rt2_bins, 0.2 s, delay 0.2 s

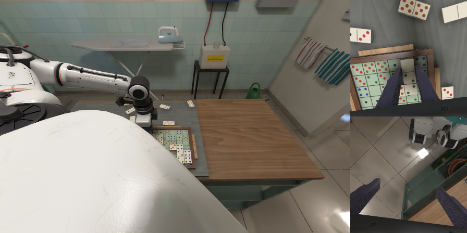R 322 -188 271, 0 0 -100, 0 100 0, 128. L 269 399 39, 0 0 -100, 63 78 0, 31. Base. Head 49 46. Camera 123 60 530, 46 52 -72, 75 -66 0

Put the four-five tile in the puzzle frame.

0 128 128 128 128 128 128 0 128 128 134 128 128 128 178 128 128 128 128 128
